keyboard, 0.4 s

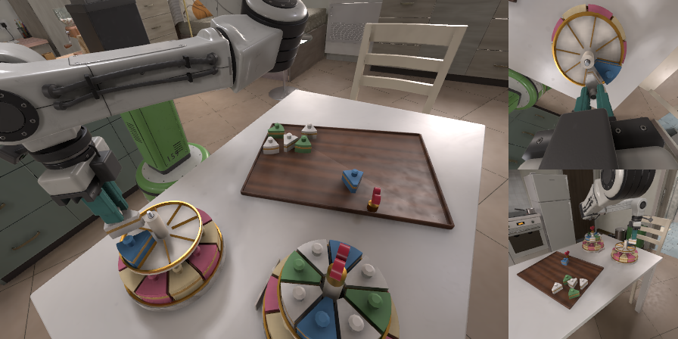R -274 298 257, 0 100 0, 10 0 -100, 16. Base. Camera 484, -7 66 75, 99 10 0

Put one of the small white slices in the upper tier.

> f18 w1 x4
